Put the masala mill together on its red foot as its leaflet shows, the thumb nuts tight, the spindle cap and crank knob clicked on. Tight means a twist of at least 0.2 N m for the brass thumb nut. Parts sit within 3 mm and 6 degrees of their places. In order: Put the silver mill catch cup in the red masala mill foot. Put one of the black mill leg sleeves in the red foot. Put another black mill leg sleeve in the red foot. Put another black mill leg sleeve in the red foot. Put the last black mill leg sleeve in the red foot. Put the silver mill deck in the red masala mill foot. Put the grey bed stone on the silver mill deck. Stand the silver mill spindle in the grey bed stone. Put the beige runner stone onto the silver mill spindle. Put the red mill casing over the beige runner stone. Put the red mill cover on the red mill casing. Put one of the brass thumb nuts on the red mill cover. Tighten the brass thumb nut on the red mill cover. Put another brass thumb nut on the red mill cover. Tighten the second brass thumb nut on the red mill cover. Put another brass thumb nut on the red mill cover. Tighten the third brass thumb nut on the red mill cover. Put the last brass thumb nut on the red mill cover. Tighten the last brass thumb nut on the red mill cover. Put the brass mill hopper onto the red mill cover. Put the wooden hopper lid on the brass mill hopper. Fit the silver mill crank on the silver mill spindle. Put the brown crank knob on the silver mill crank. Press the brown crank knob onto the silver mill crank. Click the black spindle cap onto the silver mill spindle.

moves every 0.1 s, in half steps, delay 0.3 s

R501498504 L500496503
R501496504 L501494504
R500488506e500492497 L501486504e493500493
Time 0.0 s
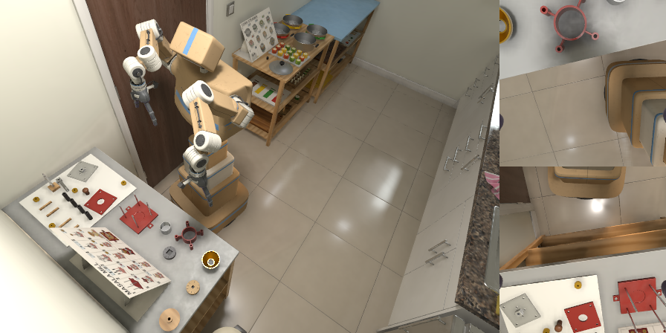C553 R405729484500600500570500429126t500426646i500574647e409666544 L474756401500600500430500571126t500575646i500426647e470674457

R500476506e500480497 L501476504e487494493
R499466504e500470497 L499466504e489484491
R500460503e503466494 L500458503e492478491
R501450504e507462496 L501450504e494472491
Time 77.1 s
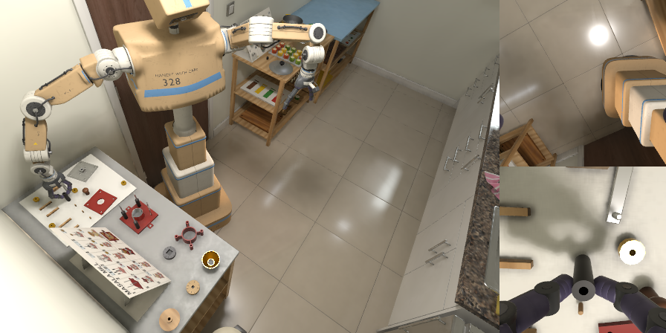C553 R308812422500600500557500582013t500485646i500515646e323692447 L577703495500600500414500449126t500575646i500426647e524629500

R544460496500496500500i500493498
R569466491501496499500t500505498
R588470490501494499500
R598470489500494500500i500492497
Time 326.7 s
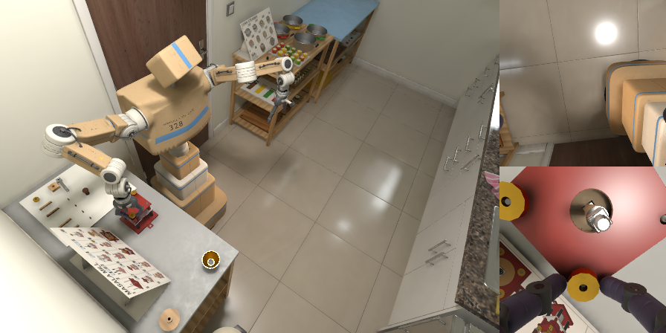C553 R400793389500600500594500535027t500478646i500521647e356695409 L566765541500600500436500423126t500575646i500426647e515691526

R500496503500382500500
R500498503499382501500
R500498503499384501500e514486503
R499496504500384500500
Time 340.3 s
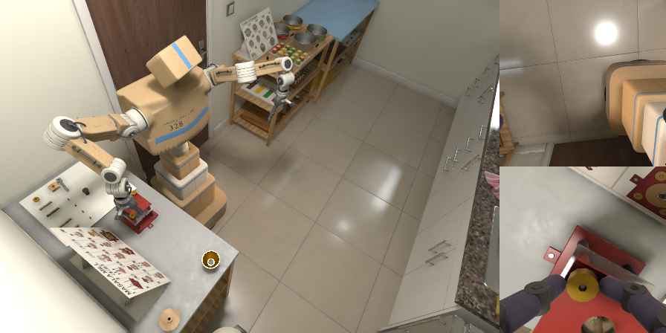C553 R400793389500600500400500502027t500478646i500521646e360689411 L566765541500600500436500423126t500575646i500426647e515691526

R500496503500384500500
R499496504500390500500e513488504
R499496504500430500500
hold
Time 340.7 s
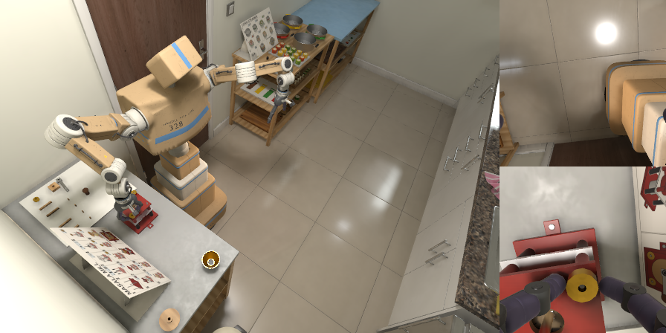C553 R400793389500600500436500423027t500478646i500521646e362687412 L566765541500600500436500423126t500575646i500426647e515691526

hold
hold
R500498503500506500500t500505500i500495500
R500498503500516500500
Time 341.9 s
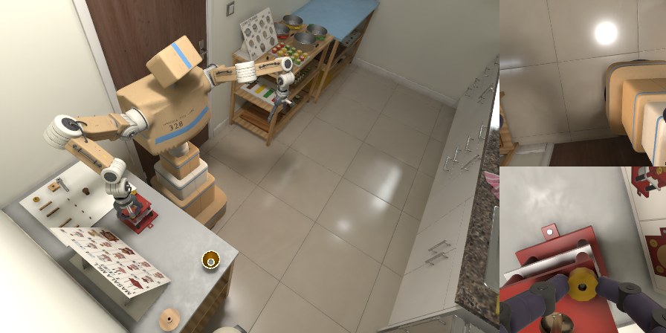C553 R400793390500600500412500452018t500483645i500517645e362687412 L566765541500600500436500423126t500575646i500426647e515691527

R499496501499596501500t500529484i500461476
R499496501499596501500
R499494501500596500500
R499494501500596500500
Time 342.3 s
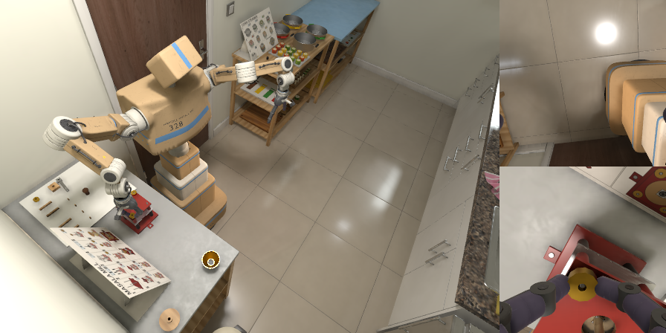C553 R400793390500600501403500523017t500483645i500516645e360689411 L566765541500600500436500423126t500575646i500426647e515691526

R499496501499596501500
R497494503499594501500
R497494503500594500500
R497496503500596500500
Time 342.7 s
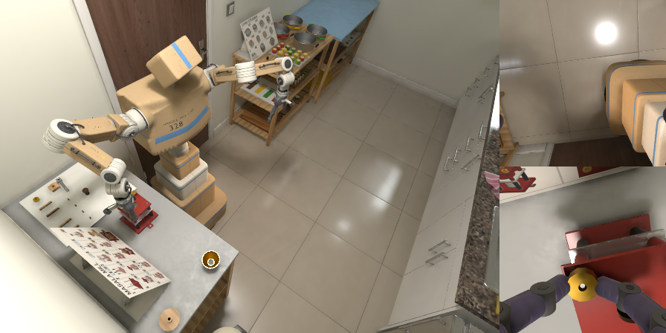C553 R400793390500600500443500582017t500483645i500516645e359691410 L566765541500600500436500423126t500575646i500426647e515691526

R497494503500596500500
R497494503500594500500
R497494503500594500500
R497494503500598500500e503502497
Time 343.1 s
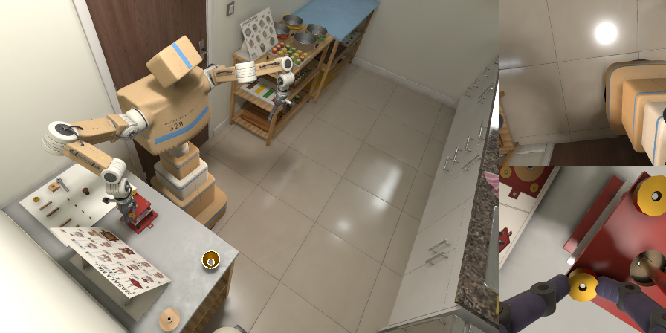C553 R400793389500600500511500599017t500483645i500516645e357693409 L566765541500600500436500423126t500575646i500426647e515691526

R496494504500596500500
R496494504501596501500
R499494504501598501500
R499494504500592500500
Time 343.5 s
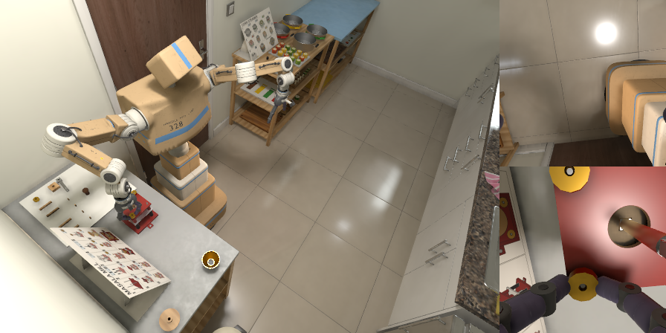C553 R400793389501600500574500568017t500483645i500517646e356695409 L566765541500600500436500423126t500575646i500426647e515691526

R499494504500570500500
R500496503500470500500
hold
R500496503
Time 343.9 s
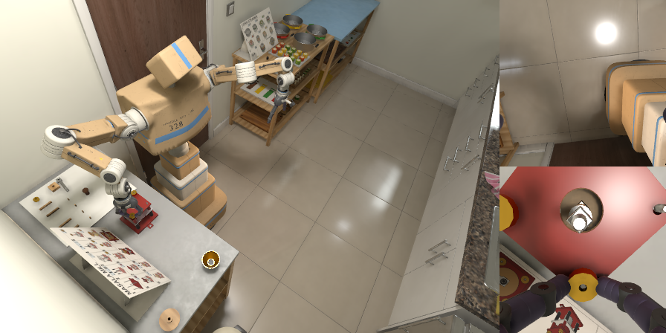C553 R400793389500600500600500506018t500483645i500517646e355696408 L566765541500600500436500423126t500575646i500426647e515691526

hold
hold
R500496503500530500500
R500496503500556500500
R500496503500542500500
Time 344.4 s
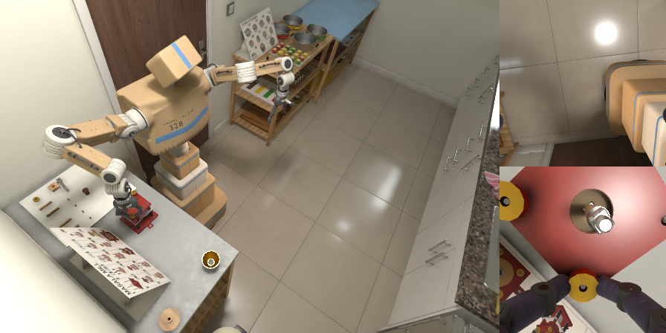C553 R400793389500600500597500525017t500483645i500517646e355696408 L566765541500600500436500423126t500575646i500426647e515691526

hold
hold
Rt500522490i500468484
Rt500508497i500488496
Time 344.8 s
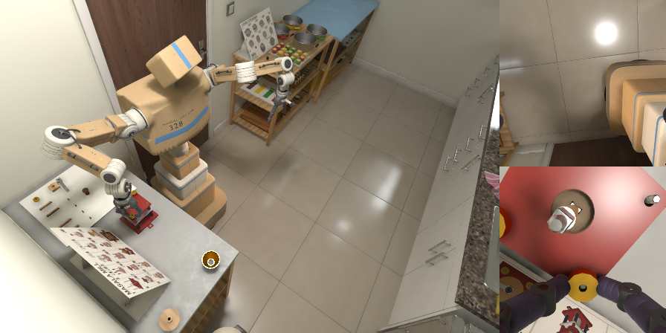C553 R400793389500600501600500499018t500483645i500517646e355697408 L566765541500600500436500423126t500575646i500426647e515691526

Rt500499500i500501500
Rt500497500i500503500
Ri500503500
hold
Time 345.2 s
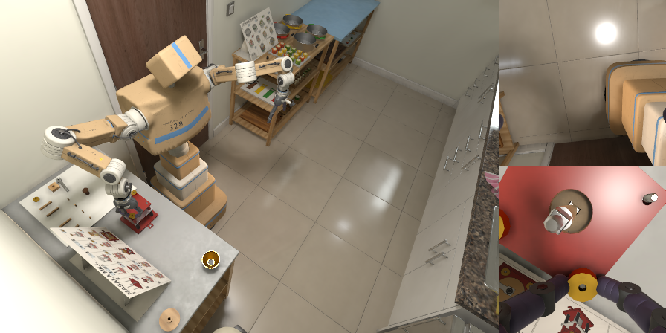C553 R400793389500600501600500499019t500482645i500517646e355697408 L566765541500600500436500423126t500575646i500426647e515691527

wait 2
R493476504t500495500i500505500
R487458504t500494500
R473460504i500505500
R456474504
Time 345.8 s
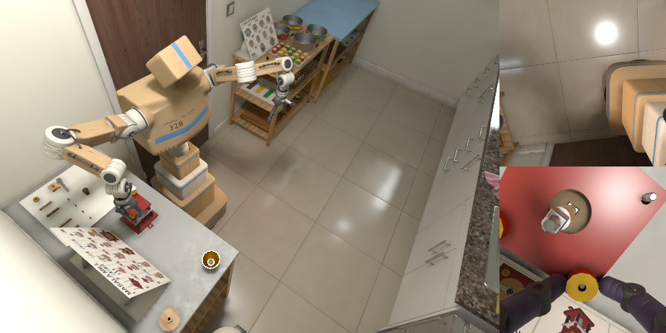C553 R400793389500600501600500498025t500479645i500521646e355697408 L566765541500600500436500423126t500575646i500426647e515691526

R436494503
R418512505e453506535
R411528506t500500501
R408538506
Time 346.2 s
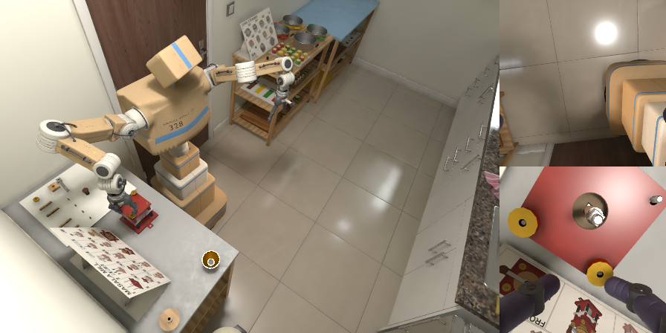C553 R394786389501600500600499498036t500473645i500526646e349695413 L566765541500600500436500423126t500575646i500426647e515691526

R408544506
R408544506
R409544505
R411544506
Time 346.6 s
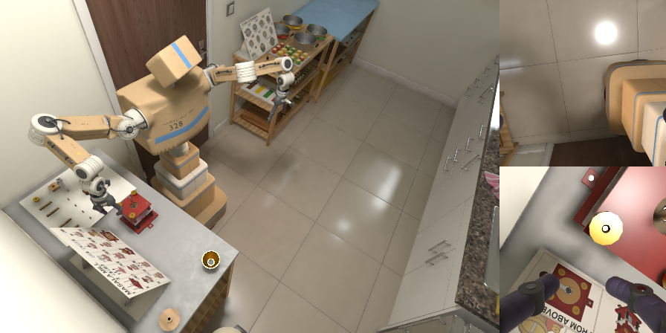C553 R376792390501600501600499498037t500473646i500527646e338697422 L566765541500600500436500423126t500575646i500426647e515691527

R411544506
R416540506
R433530503
R452520505
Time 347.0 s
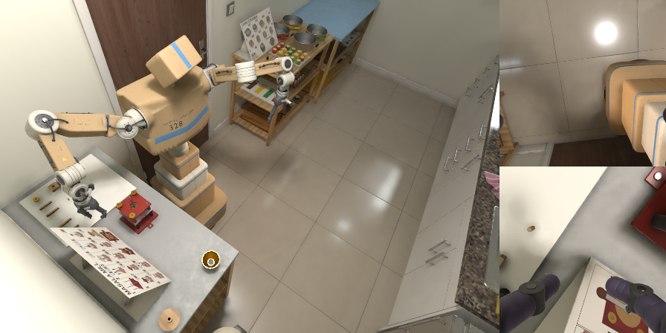C553 R356803390501600501600499498037t500473646i500527646e332698427 L566765541500600500436500423126t500575646i500426647e515691527

R474510505
hold
hold
hold
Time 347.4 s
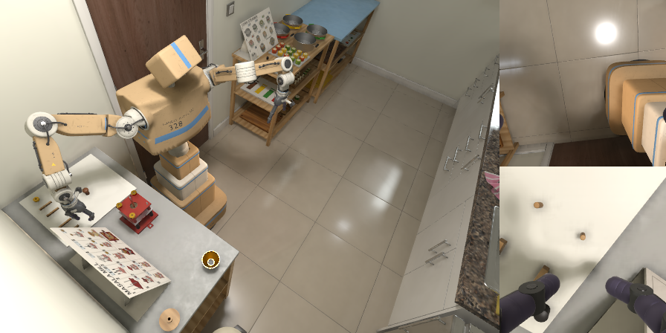C553 R341810391501600501600499498037t500473646i500527646e330701429 L566765541500600500436500423126t500575646i500426647e515691527

B501500499
B504503489
B510509472
B517513457
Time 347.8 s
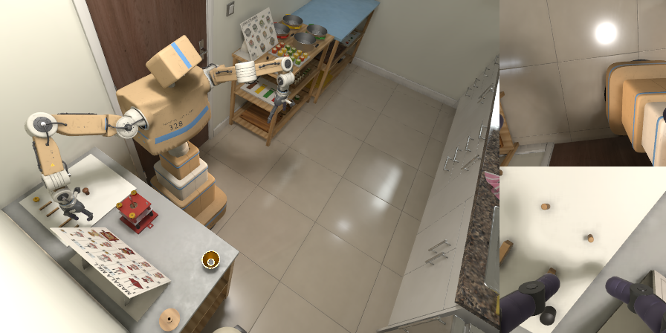C553 R340811391500600501600500498037t500473646i500527646e330701429 L566765541500600500436500423126t500575646i500426647e515691527

B520514449
B518513454
B513510465
B506505484
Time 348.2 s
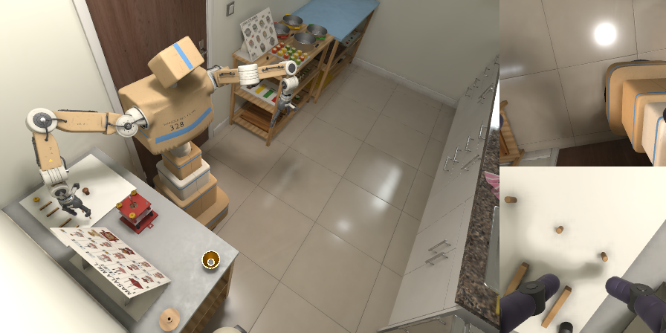C553 R335811398500600501599500490037t500473646i500527646e328701437 L572765530500600500430500428126t500575646i500426647e521691519

hold
hold
hold
hold
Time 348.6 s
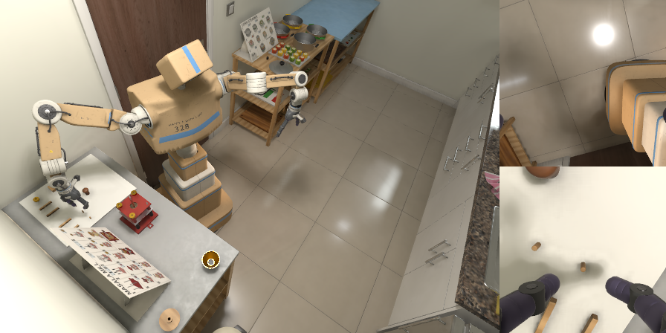C553 R330811407500600500598500480037t500473646i500527646e327701447 L580765514500600500424500436126t500575646i500426647e527691509

R501496501
hold
hold
hold
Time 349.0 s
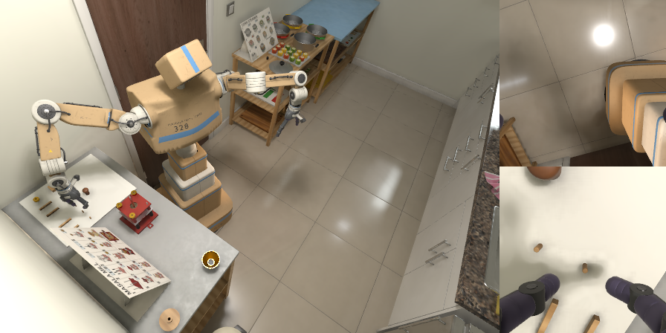C553 R330811407500600501598500480037t500473646i500527646e327701447 L580765514500600500424500436126t500575646i500426647e527691509

hold
R477498508500486500500
R450498512500472500500
R428500517500458500500
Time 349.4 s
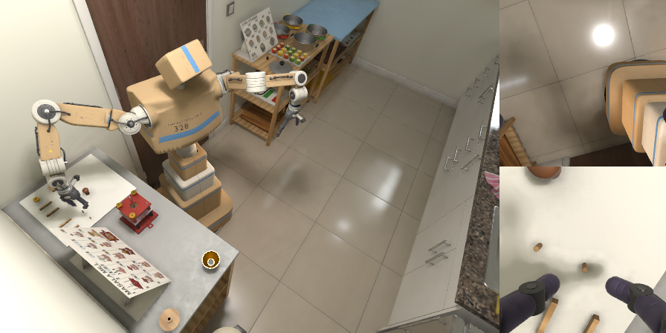C553 R330811407500600501598500480037t500473646i500527646e327701446 L579765514500600500424500435126t500575646i500426647e527691509

R415500522499444501500
R415500519499438501500
R418500519499436501500
R419500520499434501500
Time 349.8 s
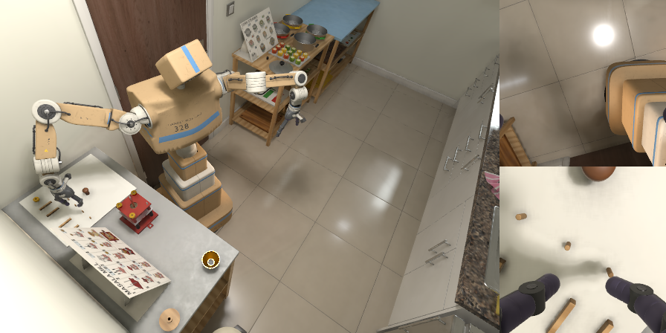C553 R321811409501600501600499499037t500473646i500527646e327700447 L580765514500600500424500435126t500575646i500426647e527691509

R421498519499436501500
R419500517499436501500
R418500519499436501500
R416500520499438501500
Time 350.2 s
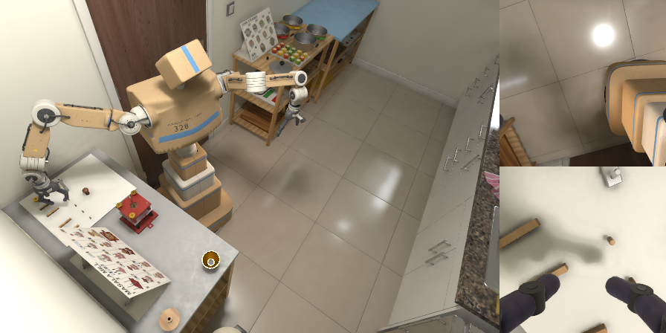C553 R302812413500600501589499546037t500473646i500527646e327701446 L579765514500600500424500435126t500575646i500426647e527691509

R413500520499440501500
R428500517499452501500
R446500513499466501500
R472498508499484501500
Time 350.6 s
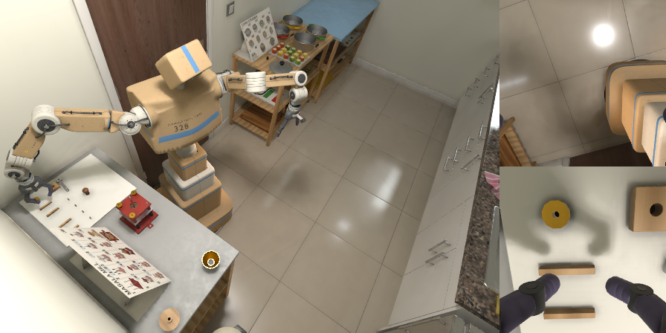C553 R284813416500600500557499582037t500473646i500527646e326708443 L579765514500600500424500435126t500575646i500426647e527691509

R491498503
hold
hold
R500514503
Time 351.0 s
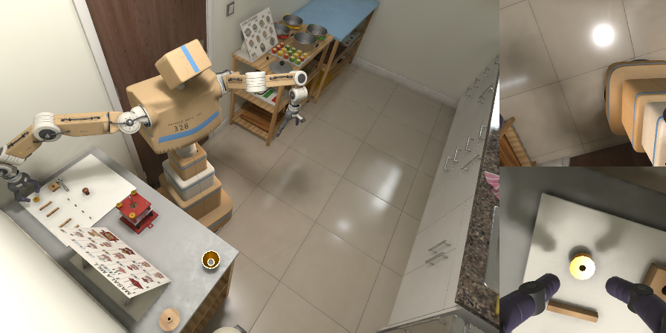C553 R272813419501600500534500594037t500473646i500527646e323717443 L579765514500600500424500435126t500575646i500426647e527691509

R500530503
R500538503
R500534503
R501520501
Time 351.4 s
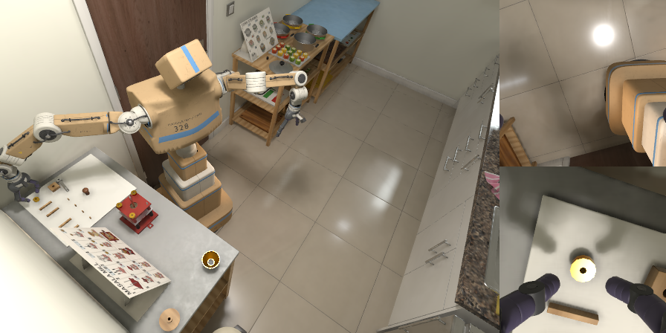C553 R272814419500600500534500594037t500473646i500527646e323718442 L580765514500600500424500435126t500575646i500426647e527691509

hold
hold
hold
hold
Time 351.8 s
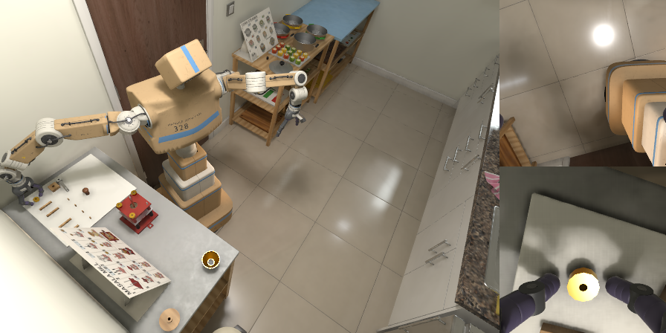C553 R272822419500600500534500594037t500473646i500527646e322724442 L579765514500600500424500435126t500575646i500426647e527691509

Rt500506500i500495500
R500496503
Rt500506500
Rt500506500i500495500
Rt500506500
Rt500501499i500495500
